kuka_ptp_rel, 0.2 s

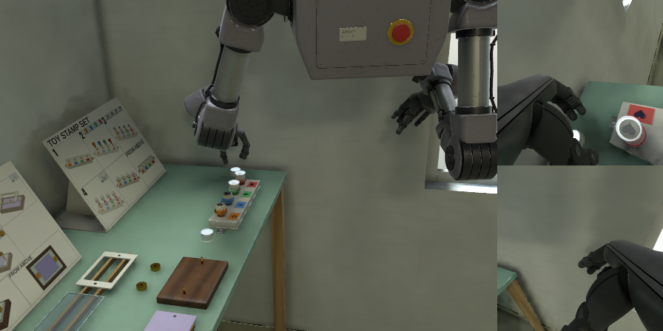R joints -23 0 138 21 -70 24, 361 -178 232, 10 57 -82, 98 -19 -1, 96, tips 15 -12 123, 26 105 124, 5 106 125, -16 106 122, -40 102 103. L joints 12 17 84 48 -75 -57, 495 300 92, -1 -1 -100, -60 80 0, 51, tips 15 -14 124, 23 -79 126, 5 -80 126, -11 -40 66, -27 -38 59. Torso joints 570. Base. Camera -1129 215 759, 92 2 -39, 1 -100 -4

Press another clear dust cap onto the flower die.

R: PTP_REL {A1 -0.09, A2 0.00, A3 0.05, A4 0.00, A5 0.01, A6 0.00}
L: PTP_REL {A1 7.34, A2 -2.12, A3 -11.17, A4 -2.04, A5 2.81, A6 -2.75}
L: GRIP(51.5)
